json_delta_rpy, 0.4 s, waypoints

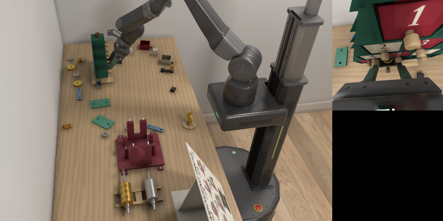R 609 -365 84, 57 -1 -82, -2 -100 0, 53. Base. Camera 627 1134 1097, -15 -73 -67, -98 19 2

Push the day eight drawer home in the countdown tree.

{"arm": {"position": {"x": -9.4, "y": 0.0, "z": -2.2}, "rotation": {"roll": 0.0, "pitch": -0.1, "yaw": 0.0}, "grip": 0.55}, "base": {"forward": 0.3, "left": -0.4, "turn_left": 0.0}}
